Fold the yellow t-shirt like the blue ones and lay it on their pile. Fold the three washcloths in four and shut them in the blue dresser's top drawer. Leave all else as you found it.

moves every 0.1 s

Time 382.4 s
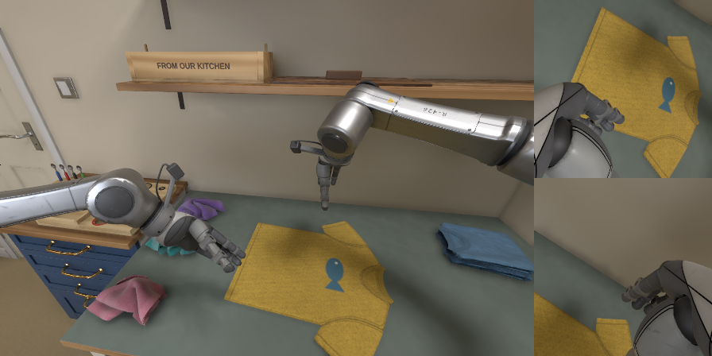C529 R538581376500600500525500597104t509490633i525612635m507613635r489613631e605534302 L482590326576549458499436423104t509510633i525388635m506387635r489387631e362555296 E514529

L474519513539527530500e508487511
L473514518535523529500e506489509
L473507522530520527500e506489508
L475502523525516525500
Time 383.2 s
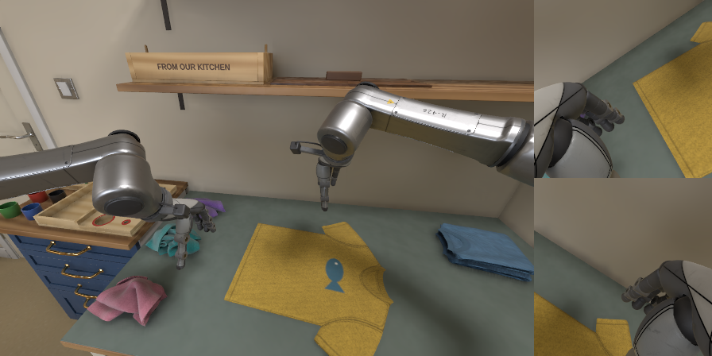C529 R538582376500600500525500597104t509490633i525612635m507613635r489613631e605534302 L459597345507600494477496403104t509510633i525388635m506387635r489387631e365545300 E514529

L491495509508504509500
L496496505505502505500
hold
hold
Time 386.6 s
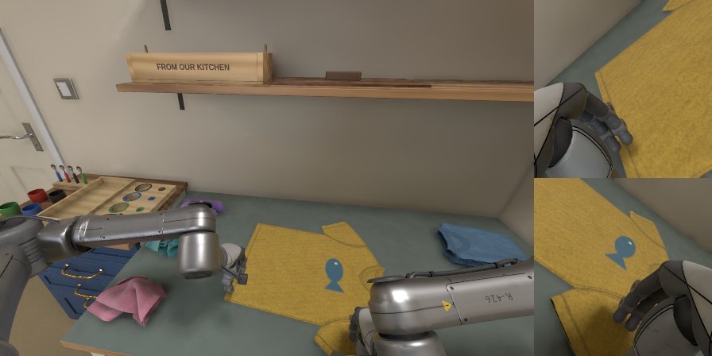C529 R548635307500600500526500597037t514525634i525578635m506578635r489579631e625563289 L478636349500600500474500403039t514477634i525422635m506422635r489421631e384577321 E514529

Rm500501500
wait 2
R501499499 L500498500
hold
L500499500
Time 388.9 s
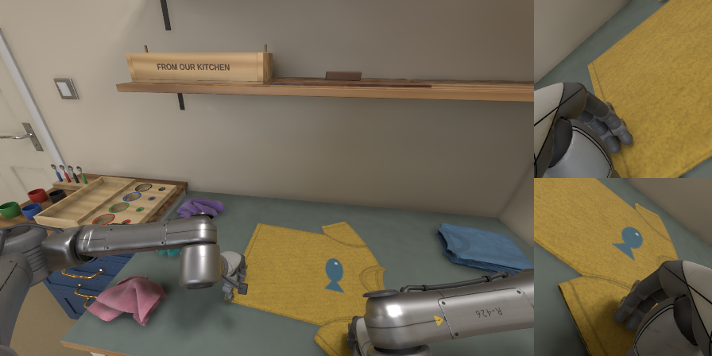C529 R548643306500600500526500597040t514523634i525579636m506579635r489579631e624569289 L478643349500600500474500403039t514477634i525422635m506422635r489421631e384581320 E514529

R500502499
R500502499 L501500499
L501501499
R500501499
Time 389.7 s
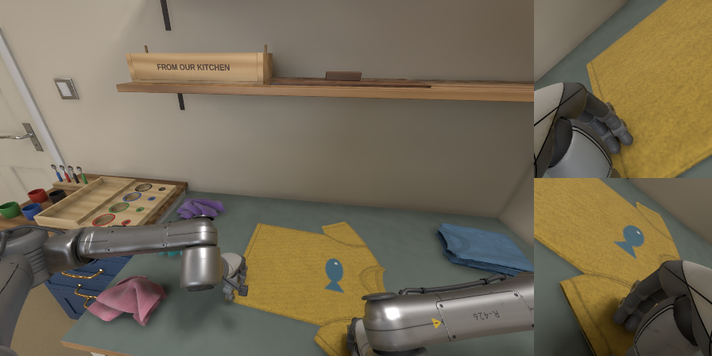C529 R548644307500600500526500597033t515528633i525576635m506578635r489575631e624570289 L478644349500600500474500403034t515473634i525423635m506423635r489425631e385582320 E514529

Rt501514497m500495499r500496500 Lt501481495i499512497m500507498r500504500
R501501499t500505499m500496499r500496500 L500501498t500493499i499507499m500504500r500503500
Rt498497501i500499500r500496500 Lt498503502i500502501r500504500
R500501498t498494502i501501501m500499501r500497500 L500501498t498507503i500499501
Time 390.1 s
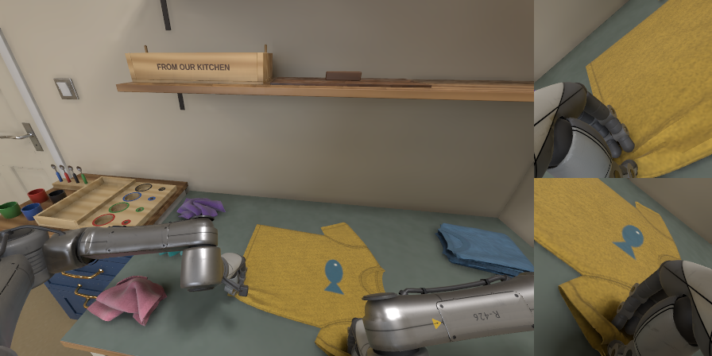C529 R548645307500600500526500597015t517539631i524568634m506573634r489570631e624570289 L478645350500600500474500403012t517459631i524432634m506428634r489430631e385582319 E514529

Rt498494502r500498500 Lt498506502i501500501m500502501r500504500
Rr500498500 Lt499504501
Rt499497501 Lt499503501i501499501
R500502499t499497500i500502500r500501500 Lt499504500i500498500m500500501r500499500
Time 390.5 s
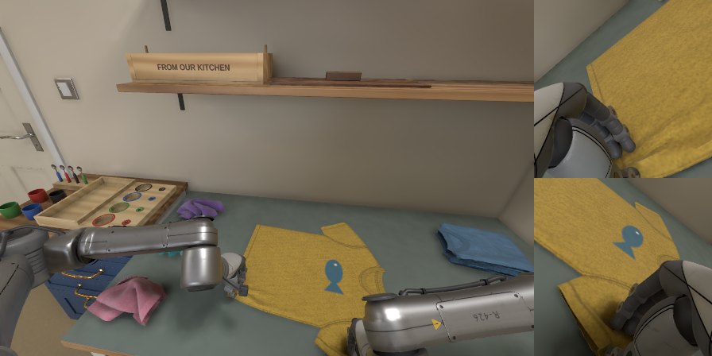C529 R548645307500600501526499597021t516534633i525569635m506573635r489567631e624570289 L478644350500600501474501403018t516465633i524433635m506429635r489434631e385582320 E514529

Rt499494501i500504501m500500501r500505500 Lt499506501i500495501m500498501r500494500
Rt499493501i500506501m500501501r500507500 Lt499508501i500493501m500496500r500492500
Rt499493501m500502500r500506500 Lr500493500
R500501499t499494501i501506501 Lt499506501i501493501m500496501
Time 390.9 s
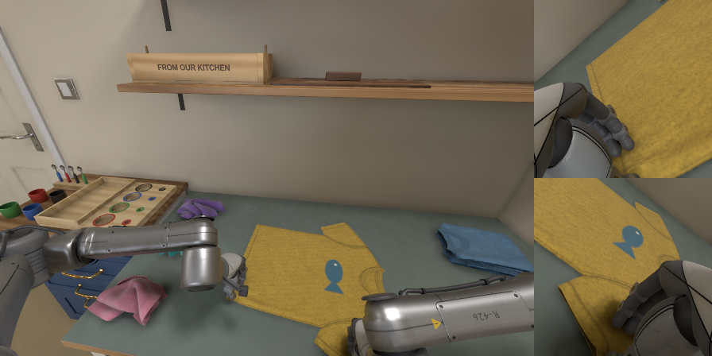C529 R548644307500600501526499597028t515529634i524572635m506574635r489574631e624570289 L478645350500600500474500403026t515471634i524430635m506427634r489425631e385582320 E514529

Rt499495501 Li501493501
Rt499495501i501505501m500501501 Lt499505500i501492501
Rt500499501i500501501m500500501r500498500 Lt500501500i501497501m500500501r500502500
Rt500503500i500499500r500496500 L500501499t500495499i500501500r500505500
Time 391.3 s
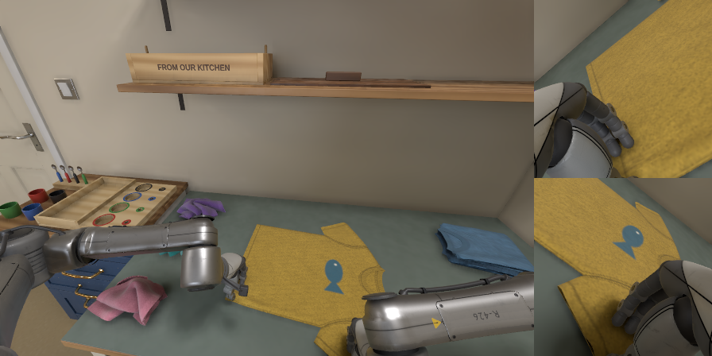C529 R548644307500600500526500597030t515528634i525573636m506574635r489574631e624570289 L478644350500600500474500403030t515473634i525427635m506427635r489426631e385582320 E514529

Rt501511498i499494499m500498500r500494500 Lt501486497i499505499m500502499r500506500
Rt502518496i499491498m500496499r500495500 L500502499t502478494i499510497m500505498
Rt501517496i499491498m500495499 Lt502476492i499513497m500506498
Rt501514495i499491497m500494498r500497500 Lt502478491i499514496m500507498
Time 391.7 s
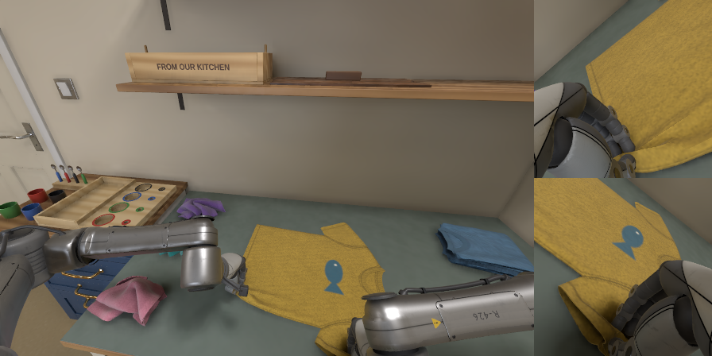C529 R548645307500600500526500597007t518544631i524565634m506571634r489568631e624570289 L478645350500600500474500403001t519451628i524435633m506432633r489431631e385582319 E514529

R500501498t499505498i500495499m500496499r500497500 Lt500489496i499509498r500502500
Rt498498501i501500500m500498500r500497500 L500501498t499496499i499506499m500503500r500503500
Rt498494502i501502501m500500501 Lt498501501i500504500m500501501r500504500
R500501499t498493502r500498500 Lt498504502i500502500
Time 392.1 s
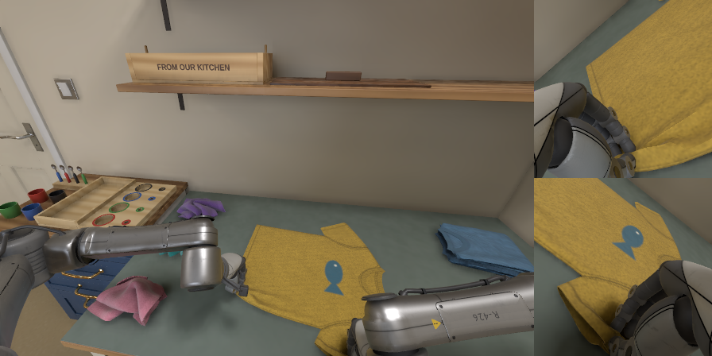C529 R548645307500600500526500597007t518543631i524563634m506569634r489565631e624570289 L478645350500600500474500403001t519452630i524436634m506434634r489435631e385582320 E514529

R500502499t498494502i500502501 L499502498t498506503i500501500m500500501r500503500
Rt499495502i500503501m500500501 Lt498506503
Lt498505502i500499501m500499501
Rt499496501r500501500 L500502498t499505501r500499500
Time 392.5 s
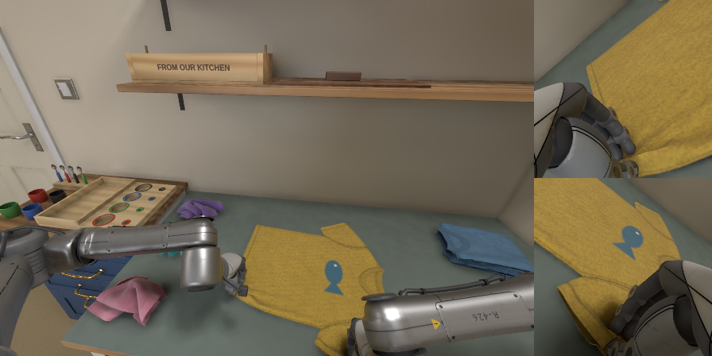C529 R548645307500600501526499597011t517540633i524564634m506569634r489564631e624570289 L478645350500600501474501403007t517458633i524435634m506434634r489437631e385582320 E514529

R500501499t499494501i501504501r500504500 Lt499507501i501497501m500498501r500496500
Rt499493502r500505500 Lt499508502i501496501m500497501r500494500
Rt499496501i500502501r500502500 Lt499505501i501498501m500499501r500497500
Ri500503501m500501501r500499500 Lt499504501
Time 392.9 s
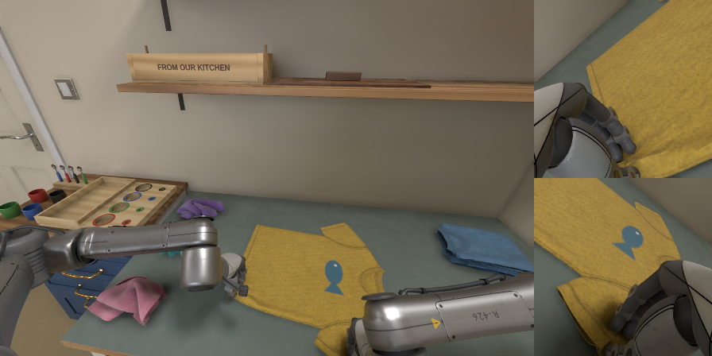C529 R548645307500600500526500597015t516537633i524566634m506569635r489568631e624570289 L478644350500600501474500403013t516464634i524435635m506433635r489432631e385582320 E514529

Rt500507498i500498500m500498500r500496500 L500501499i501498501
Rt501516495i499493498m500496499 Li501497501
Rt502525490i498488495m500493497 Lt500500501i501499501m500501501r500502500
Rt503528486i498484493m500490496r500498500 L500502498t500495499i500501500m500501500r500505500
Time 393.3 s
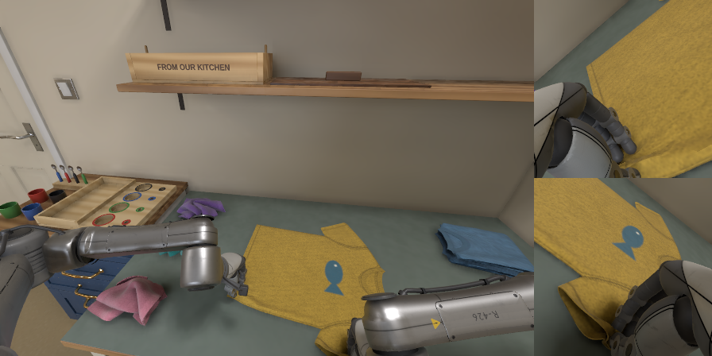C529 R548645307500600500526500597000t519548630i524562633m506564633r489564631e624570289 L478644350500600500474500403014t516465634i525435635m506434635r489433631e385582320 E514529

Rt502522489 Lt501484495i499508498m500504499r500506500
R501501499t501520490i498485495m500496499 Lt503475490i498513495m500507497r500506500
Rt501517492i498486496m500497500r500498500 L500501498t501483494i499510496m500505498
Rt500514494i499488496m500498500 L500501498t500492497i499506498
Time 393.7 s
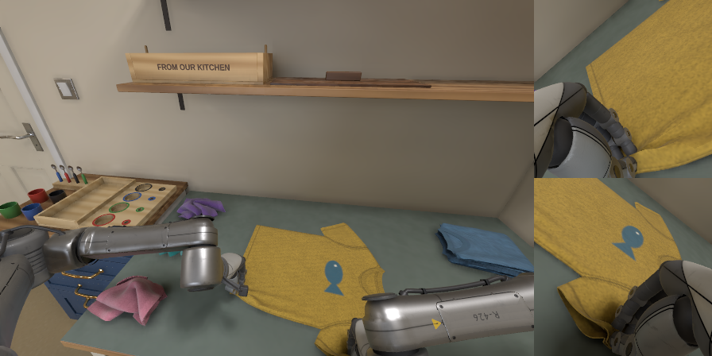C529 R548645307500600500526500597000t519549630i524562634m506561633r489562631e625570289 L478645349500600500474500403000t518454631i525438634m506438634r489440631e385582320 E514529

Rt500513494i499489496m500498500r500497500 Lt500491496i499508497
Rt500513495 L500502499t501485493i498512496m500505498
Rt501516493i498487496m500497499 Lt501480491i498514495m500506498r500501500
Rt502524487i497482493m500494498 Lt503474487i497518493m499508497
R500502499t503526486i497481492m500493497 Lt503472486i497519492m499509497
Rt503527485r500499500 Lt503472485i497520491m499509496r500501500
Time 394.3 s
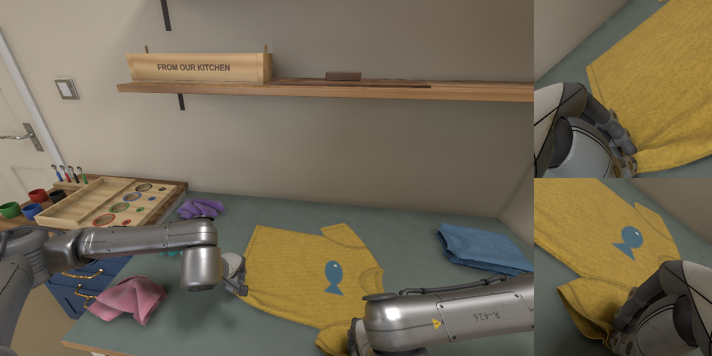C529 R548645307500600501526499597000t519549631i524562634m507560633r489560631e624570289 L478645350500600500474500403000t518453631i524438635m506440634r489441631e385582320 E514529

Rt503527485i498480491m499493497 L499502499t503471485r500502500
Rt503527485r500499500 L499502499t503471484i498521491m500508496
Rt503527485r500499500 Lt503471484
R499501499t503526486i493482493m500492497r500499500 Lt503471484m500508496
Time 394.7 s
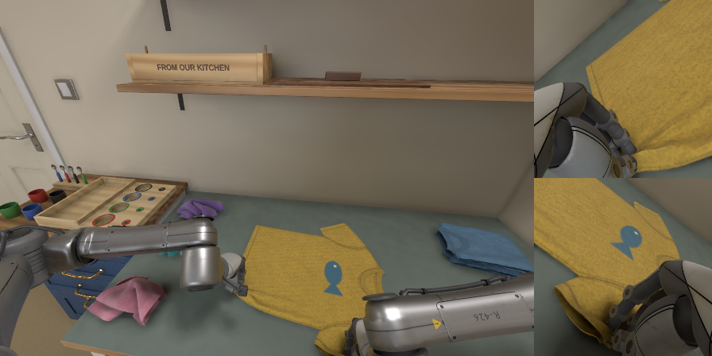C529 R548645307500600501526499597000t519551630i530559634m506560633r489559631e624570289 L478644350500600500474500403000t518453631i524438635m506441634r489443631e384582320 E514529

Rt503526486i492483493 Lt503471484r500501500
Rt503526486r500499500 Lt503471484
Rt503527485i492481492m500491496r500498500 Lt503471484
Rt503527485 Lt503471484i496521490m500509496
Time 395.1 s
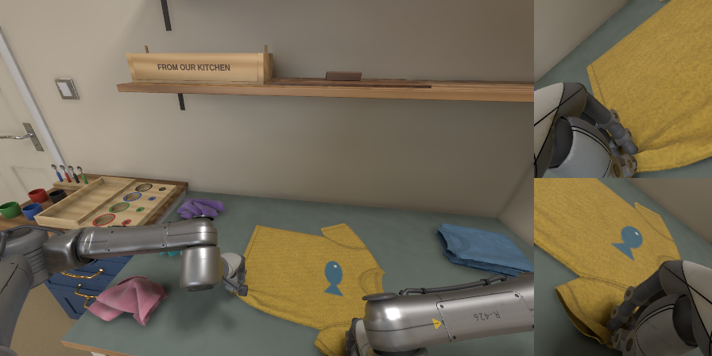C529 R548644307500600500526500597000t519552631i526561635m507560634r489557631e625570289 L478644350500600500474500403000t518453631i525439635m506441634r489444631e385582320 E514529

R501495499t503527485i495478491 L501498498t503471484
R501483500t503527484i502475489 L501492497t503471484
R499471500t503527484m499491496 L500486497t503471484
R499466500t503526485i493477489r500499500 L500482496t503471484
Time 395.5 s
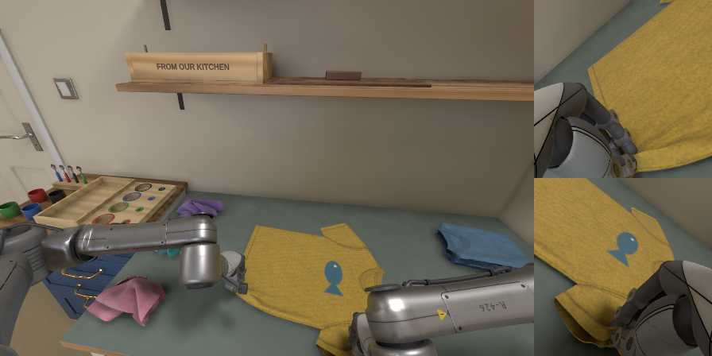C529 R548638307500600500526500597000t519553631i522564636m506558634r489556631e624565289 L478641349500600500474500403000t518452631i525438635m506441634r489444631e384580320 E514529

R499467501t503527485i499473488 L500481496t503471484i497522490
R499467501499500500500t503526485 L500481496499500500500t503471484
R500468502t502524486 L500481496t503471484
R500467502t502523486r500499500 L500480496t503471484
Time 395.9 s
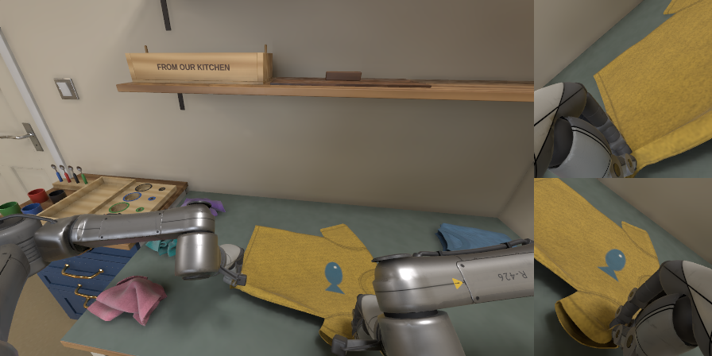C529 R547624308500600500526500597000t520556630i524565637m505551630r489555631e625554290 L478634348500600499474499403000t518452631i517437635m505442634r489444631e384576321 E514529

R501467501t502523486 L499479496t503471484
R501467501t502523486 L499478494t503471484
R501468502t502523486 L499477494t503471484
R501468503t502523486 L499477494t503471484
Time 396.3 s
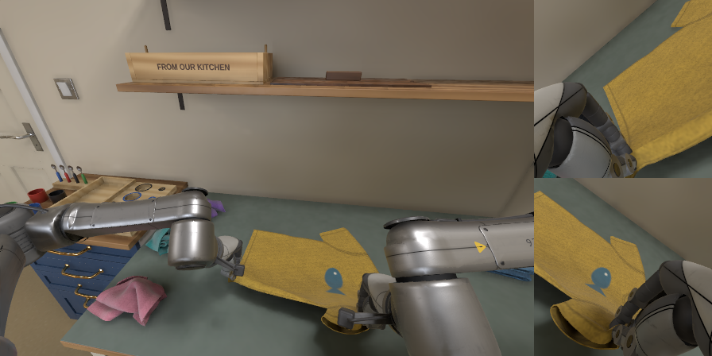C529 R548610309500600500526500597000t520556630i524565637m505551630r489554631e626543288 L478625346500600499474499403000t518452631i518437635m505442634r489444631e383570321 E514529

R501468503t502523486 L499477493t503471484
R501467502t502523486 L499476493t503471484
R502467502t502523486 L498475493t503471484
R502468503t502523486 L498474493t503471484
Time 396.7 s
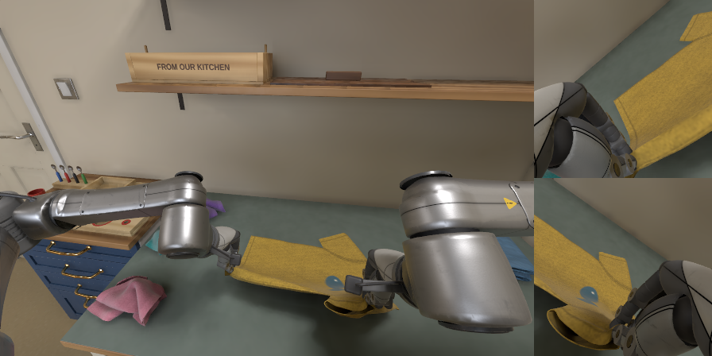C529 R548598310500600499526501597000t520556630i524565637m505551630r489554631e627534284 L477616344500600499474499403000t518452631i518437635m505442634r489444631e383564322 E514529

R501468502t502523486 L499474493t503471484
R501468502501500500500t502523486 L499474493t503471484
R501468502502500499500t502523486 L499473493t503471484
R501467503503500499500t502523486 L499472493t503471484
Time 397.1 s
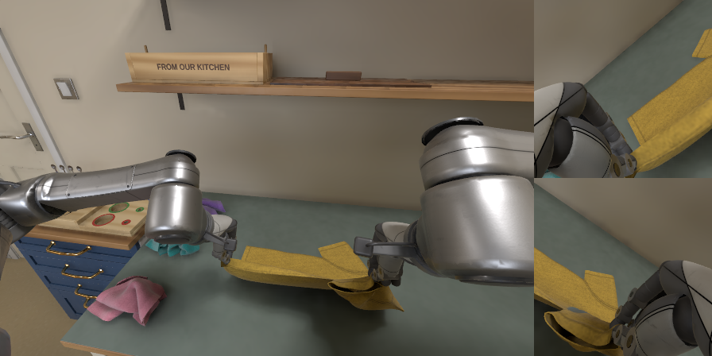C529 R548583312500600501526499597000t520556630i524565637m505551630r489554631e628526280 L476604341500600499474499403000t518452631i518437635m505442634r489444631e382558322 E514529

R501467502t502523486 L499471493t503471484
R501467502502500500500t502523486 L499470493t503471484
R501468502502500500500t502523486 L499470493t503471484
R502468502503500499500t502523486 L498469493t503471484
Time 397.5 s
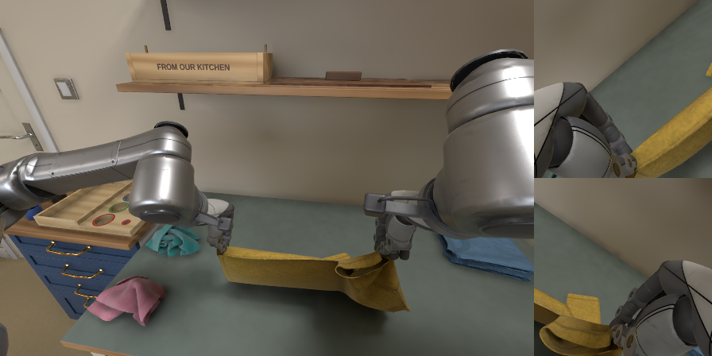C529 R549569313501600504526496597000t520556630i524565637m505551630r489554631e628519276 L475591338500600499474499403000t518452631i518437635m505442634r489444631e383550322 E514529

R501468501t502523486 L499469493t503471484
R500467500502500499500t502523486 L499469494t503471484
R500467499503500499500t502523486 L499469495501500500500t503471484
R501467499t502523486e498485490 L499469495503500499500t503471484
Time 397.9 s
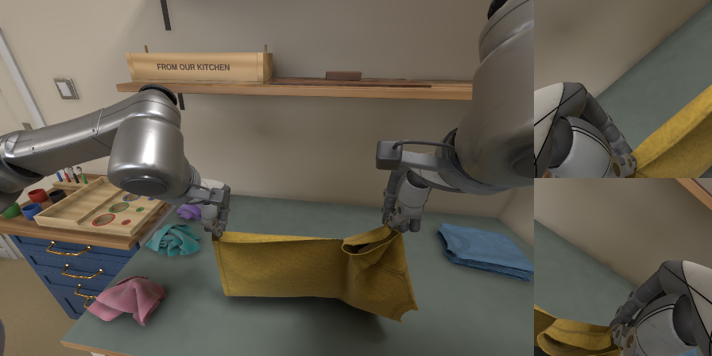C529 R549555314502600507526492596000t520556630i524565637m505551630r489554631e627512273 L475578336500600500474500403000t518452631i518437635m505442634r489444631e383543321 E514529

R501468499502500500500t502523486 L499468494504500499500t503471484
R500468498503500500500t502523486 L499468494505500499500t503471484
R500468498503500499500t502523486 L500468495505500499500t503471484
R500467498502500499500t502523486e496481487 L500468496505500499500t503471484
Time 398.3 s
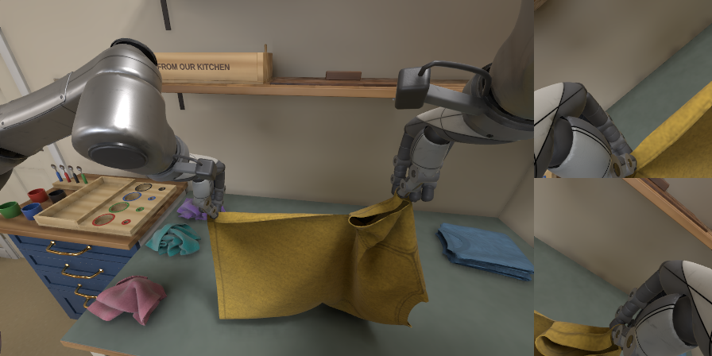C529 R549541314503599511526489596000t520556630i524565637m505551630r489554631e626506270 L475564334502600507474507404000t518452631i518437635m505442634r489444631e384536320 E514529

R500467498502500499500t502523486e496478483 L499467496505500499500t503471484
R500467497503500500500t502523486e496482487 L499466496505500499500t503471484e500480493
R500475497503500500500t502523486 L500473496504500499500t503471484e498480492
R500487498t502523486 L501487498t503471484e499489495
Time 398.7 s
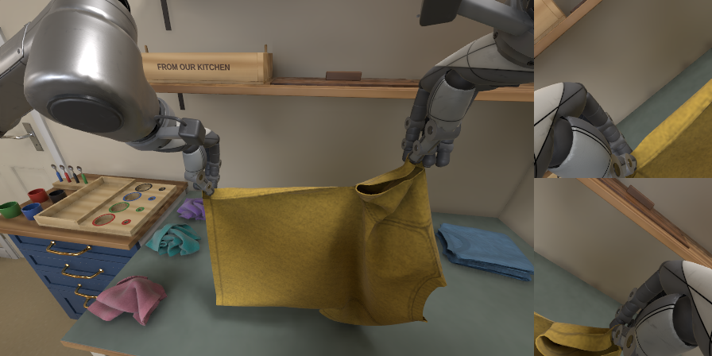C529 R549528314504599514525486596000t520556630i524565637m505551630r489554631e624498264 L474551334504599514474514404000t518452631i518437635m505442634r489444631e384528318 E514529

Rt502524486 Lt503471484
Rt502524486 L500500500t503471484
Rt502524486 Lt503471484
Rt502524486 Lt503471484
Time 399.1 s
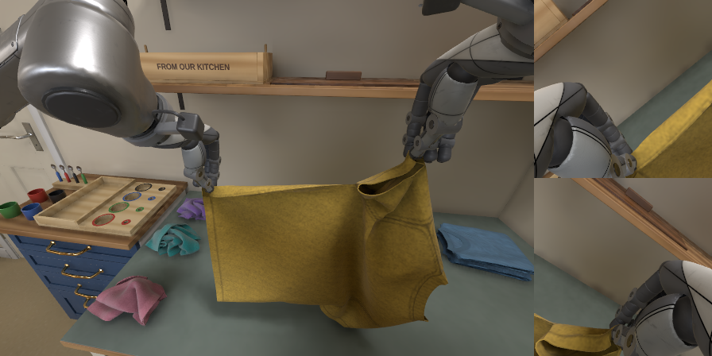C529 R549528314504599514525486596000t520556630i524566637m505551630r489554631e624498264 L474551334504599514474514404000t518452631i518437635m505442634r489444631e384527317 E514529

R500499497t502524486 Lt503471484
R500499496t502524486 L500499497t503471484
Rt502524486 Lt503471484
Rt502524486 Lt503471484
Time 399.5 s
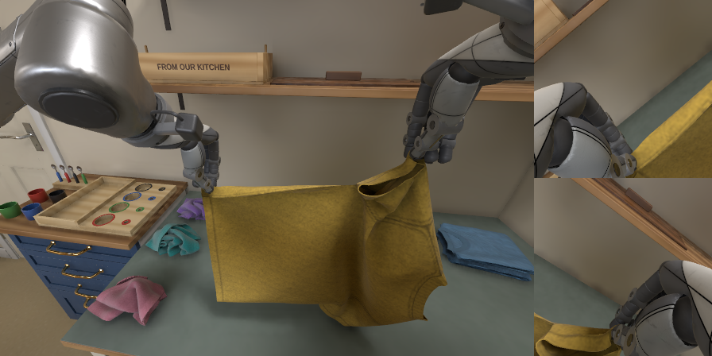C529 R549527313504599514525485596000t520556630i524566637m505551630r489554631e624498264 L474551333504599514474514404000t518452631i518437635m505441634r489444631e383527317 E514529

Rt502524486i497471488 Lt503471484
Rt502524486m500498500 Lt503471484
Rt502524485 Lt503471484
Rt502524485i496470487r500499500 Lt503471484
Rt502524485 Lt503471484
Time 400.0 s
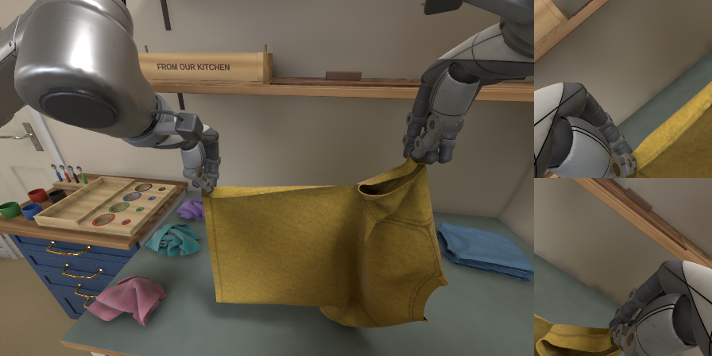C529 R549527313504599514525485596000t520556630i525566637m505550631r489554631e624498264 L474551333504599514474514404000t518452631i518437635m505441634r489444631e383527317 E514529

Rt502525485 Lt503471484
Rt502524485 Lt503471484
Rt502524485m500498499 Lt503471484
Rt502524485 Lt503471484
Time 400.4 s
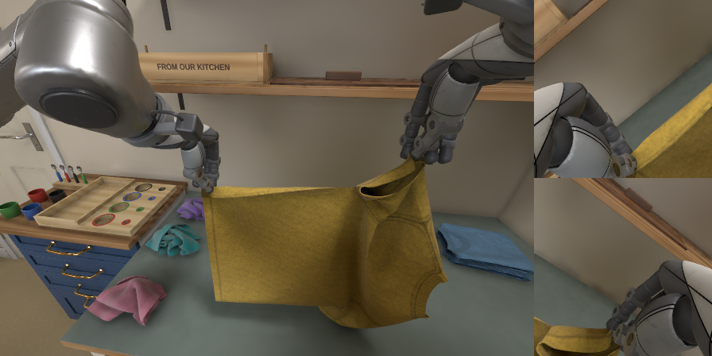C529 R549527313504599514525485596000t520557630i528565637m505549631r489553631e624498264 L474551333504599514474514404000t518452631i518437635m505441634r489444631e383527317 E514529

Rt502524485 Lt503471484
Rt502524485 Lt503471484
Rt502524485 Lt503471484
Rt502524485 Lt503471484
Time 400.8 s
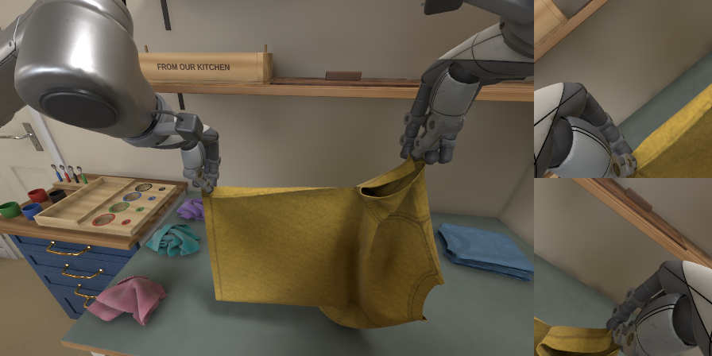C529 R549527313504599514525485596000t520557630i528565637m505549631r489553631e624498264 L474551333504599514474514404000t518452631i518437635m505441634r489444631e383527317 E514529

Rt502524485 Lt503471484
Rt502524485 Lt503471484
Rt502524485 Lt503471484
Rt502524485 Lt503471484
Rt502524485 Lt503471484
Rt502524485 Lt503471484
Rt502524485 Lt503471484
Rt502524485 Lt503471484
Rt502524485 Lt503471484
Rt502524485 Lt503471484
Rt502524485 Lt503471484
R501488500t502524485 L501487501t503471484
R502472503t502524485e495487490 L501472504t503471484e506488500
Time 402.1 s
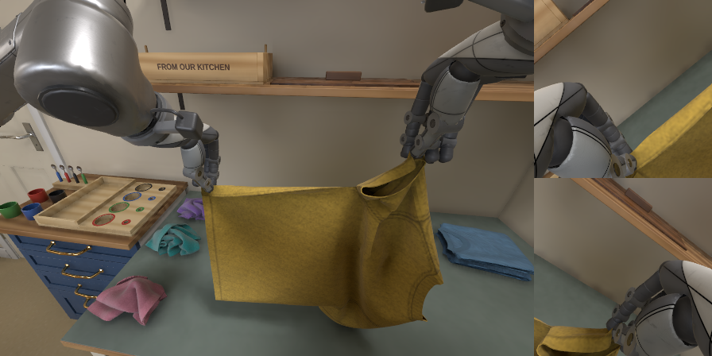C529 R549526314504599514525485596000t520557630i528565637m505549631r489553631e624497264 L474549334504599514474514404000t518452631i518437635m505441634r489444631e384527317 E514529

R503470506t502524485e494485489 L502471506501499500500t503471484e504483496
R504481509501500499500t502524485e497493495 L503482508t503471484e502488497
R505497515502500499500t502524485 L504496515502500500500t503471484
R507509523503500499500t502524485 L506508521503500499500t503471484
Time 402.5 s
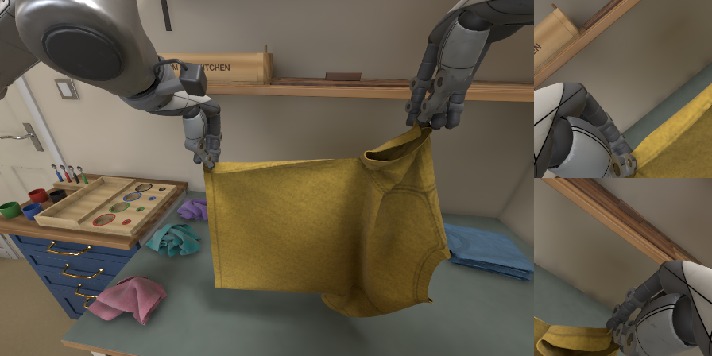C529 R550518319504599515525484596000t520557630i528565637m505549630r489553631e622494262 L475541339504599515475516404000t518452631i518437635m505441634r489444631e385522317 E514529

R508516527503500500500t502524485 L507515524503500499500t503471484
R508518528503500500500t502524485 L507518525503500499500t503471484
R507519525503500499500t502524485 L506519523503500499500t503471484
R506519522503500499500t502524485 L506519520503500499500t503471484
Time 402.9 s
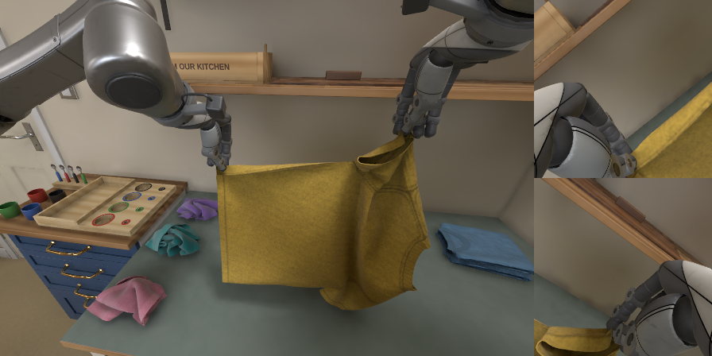C529 R553526330505598518525481595000t520557630i528565637m505549630r489553631e623499265 L478549349505598519475519405000t518452631i518437635m505441634r489444631e385527319 E514529

R506519520t502524485 L506520519t503471484
R506520520502500500500t502524485 L505521518502500500500t503471484
R506522519503500500500t502524485 L505521518502500500500t503471484
R506522519t502524485 L505522518502500499500t503471484
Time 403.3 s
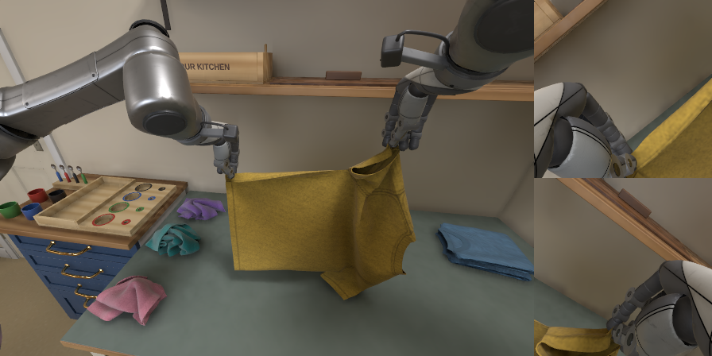C529 R556535340506598521525478594000t520557630i528565637m505549630r489553631e625504269 L480558358505598521475521406000t518452631i518437635m505441634r489444631e386532321 E514529

R506523519502500500500t502524485 L505522518502500499500t503471484
R506523519502500499500t502524485 L505522518503500499500t503471484
R506522519t502524485 L505522518t503472484
R506521519t502524485 L505522518t503472484
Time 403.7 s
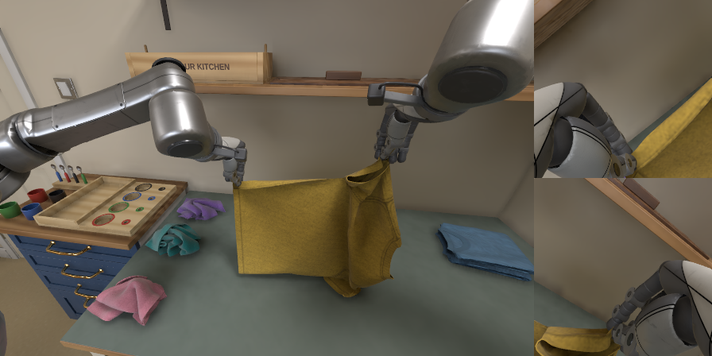C529 R559545349507597523524476594000t520557630i528565637m505549630r489553631e626510272 L483568367506597523475524406000t518452631i518437635m505441634r489444631e387538324 E514529

R506521519501501500500t502524485 L506521519t503471484
R506521520t502524485 L506521519t503471484
R506521520t502524485 L505521519t503471484
R506521520t502524485 L505521520t503472484
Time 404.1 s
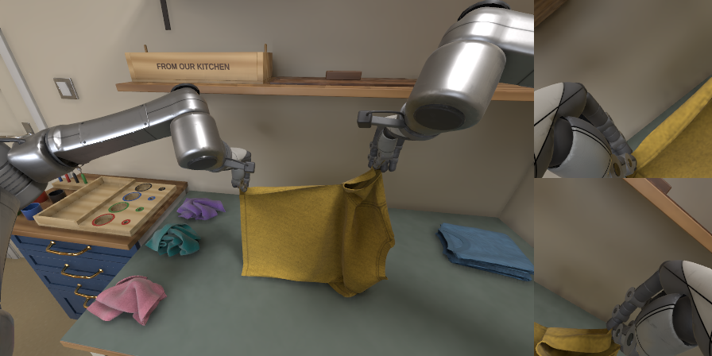C529 R561554358507597523525476594000t520557630i528565637m505549630r489553631e626515276 L485577375506597523475524406000t518452631i518437635m505441634r489444631e389544326 E514529

R506521519t502524485 L505520520t503472484
R506521519t502524485 L506521519t503471484
R506521520t502524485 L506521519t503471484
R505521520t502524485 L506521520t503472484
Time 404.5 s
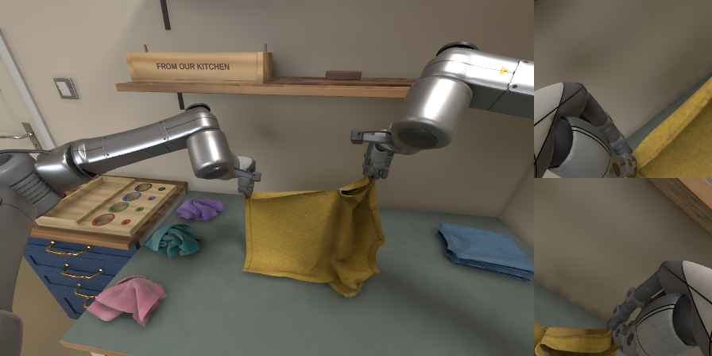C529 R563564367507597523525476594000t520557630i528565637m505549630r489553631e625521280 L488587384506597523475524406000t518452631i518437635m505441634r489444631e393550329 E514529

R506521520t502524485 L505521520t503472484
R506521519t502524485 L505521519t503472484
R506521519t502524485 L505521520t503471484
R506521520500500501500t502524485 L506521520500500500500t503471484
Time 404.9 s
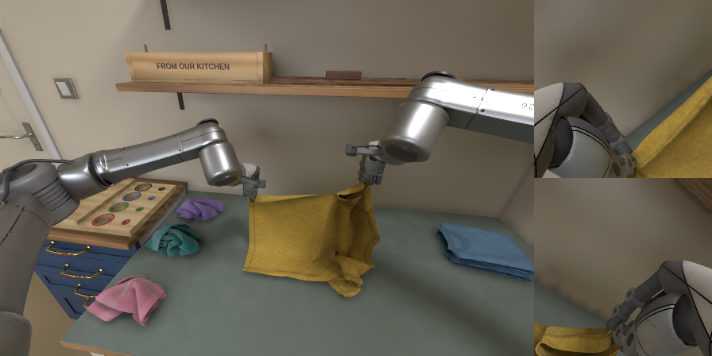C529 R566573376507597523525476594000t520557630i528565637m505549630r489553631e624527284 L490597393506597523475524406000t518452631i518437635m505441634r489444631e396556332 E514529

R506522520t502524485 L506521520t503472484
R506521520t502524485 L506521519500500500500t503472484
R506521520500500500500t502524485 L505521520500500500500t503472484
R506521519t502524485 L505521520t503471484
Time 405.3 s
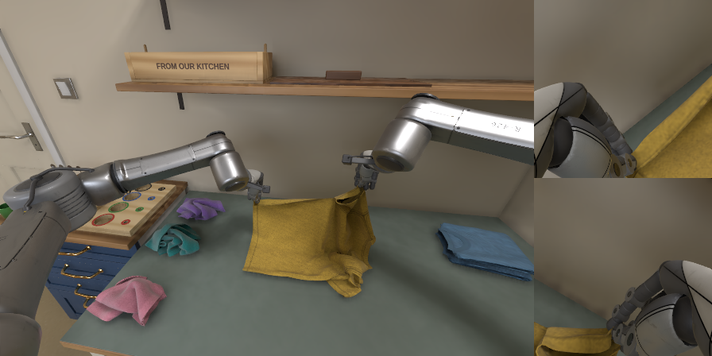C529 R568583385506597522525477594000t520557630i528565637m505549630r489553631e622533289 L492606402506597522475523406000t518452631i518437635m505441634r489444631e401561334 E514529

R505522519500500500500t502524485 L505522520499500500500t503471484
R506521520500500500500t502524485 L505521520t503472484
R506521520t502524485 L506521520t503472484
R506521520500500501500t502524485 L506521519500500500500t503472484
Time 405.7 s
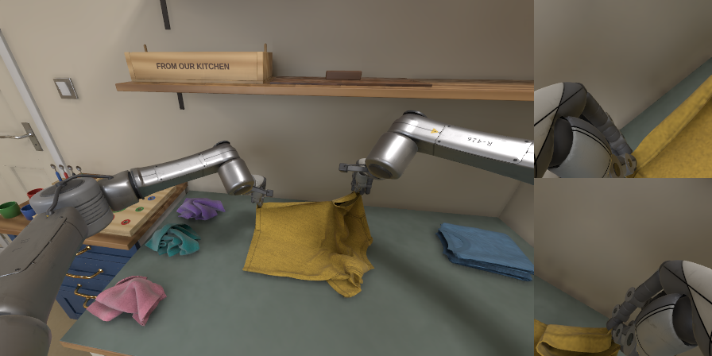C529 R571593394506598521525478594000t520557630i528565637m505549630r489553631e619539293 L494616411506598520475521406000t518452631i518437635m505441634r489444631e407566336 E514529

R506521519t502524485 L506521519t503471484
R506522519499500500500t502524485 L506521520t503471484
R506522519t502524485 L505521520500500500500t503472484
R505522519t502524485 L505521520t503472484
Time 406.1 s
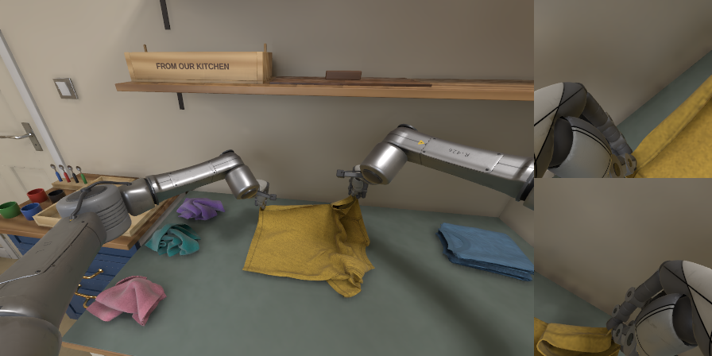C529 R573601402506598519525480595000t520557630i528565637m505549630r489553631e614546298 L497624419505598520475520405000t518452631i518437635m505441634r489444631e414571338 E514529

R504514513t502524485 L504515513500500500500t503471484
R502505505t502524485 L502506504t503471484
R500499499501500501500t502524485 Lt503472484
Rt502524485 L500497498t503472484
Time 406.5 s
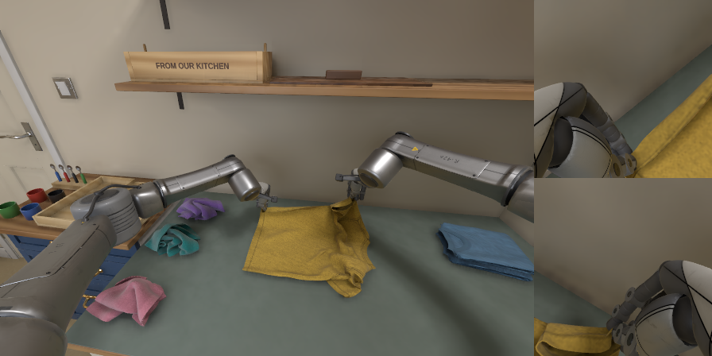C529 R574607407505598519525480595000t520557630i528565637m505549630r489553631e612549299 L498630424505598519475520405000t518452631i518437635m505441634r489444631e418573339 E514529

Rt502524485 Lt503471484
Rt502524485 Lt503471484 E497503
Rt502524485 Lt503472484 E483520
Rt502524485 Lt503472484 E463545
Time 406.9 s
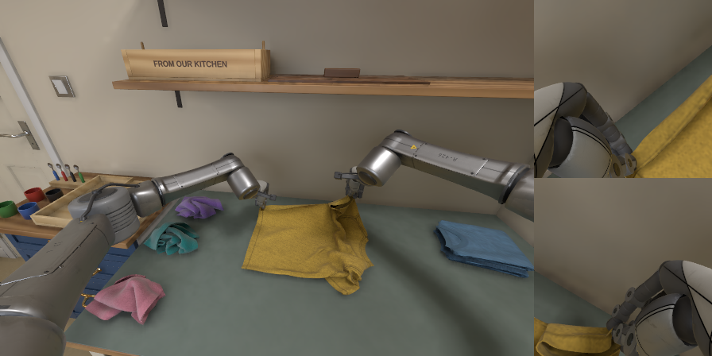C530 R571606408505598519524480595000t520557630i528565637m505549630r489553631e611548301 L494629424505598519476520405000t518452631i518437635m505441634r489444631e416573338 E513530

Rt502524485 Lt503471484 E446565
Rt502524485 Lt503471484 E446565
Rt502524485 Lt503472484 E463545
Rt502524485 Lt503472484
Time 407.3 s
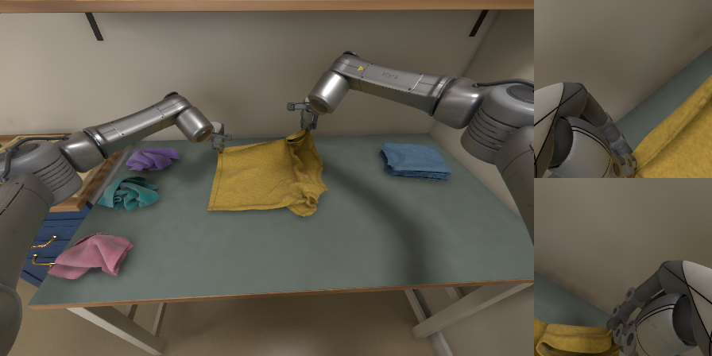C544 R532600421501598520503480598000t520557630i528565637m505549630r489553631e593543325 L454623421501598520497520402000t518452631i518437635m505441634r489444631e395567320 E501544

Rt502524485 Lt503471484
Rt502524485 Lt503471484
Rt502524485 Lt503472484
Rt502524485 Lt503472484
Rt502524485 Lt503471484
R501501501t502524485 L500501501t503471484
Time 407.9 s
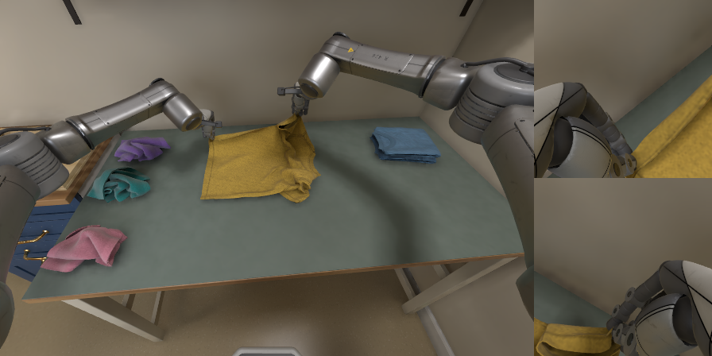C546 R527600422500598520501480598000t520557630i528565637m505549630r489553631e591542327 L449623420500598520499520402000t518452631i518437635m505441634r489444631e392567318 E500546

R502510508t502524485 L501510508t503472484
R503519514t502524485 L502519515t503472484
R503521513t502524485 L501520516t503472484
R503517507t502524485 L501514511t503471484
